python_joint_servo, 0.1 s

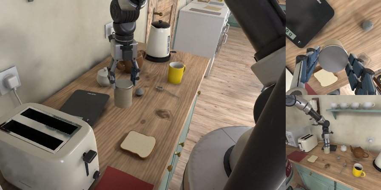R joints -14 45 88 0 47 14, 555 131 166, 0 0 -100, 0 -100 0, 73. Torso joints 193. Camera -114 351 587, 75 -34 -57, -37 -93 7
arm.servo_j([-0.246, 0.793, 1.529, -0.004, 0.824, 0.249])
arm.gripper.move(0.073)
torso.move(0.193)

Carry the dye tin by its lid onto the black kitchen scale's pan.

arm.servo_j([-0.311, 0.897, 1.317, 0.000, 0.928, 0.311])
arm.gripper.move(0.058)
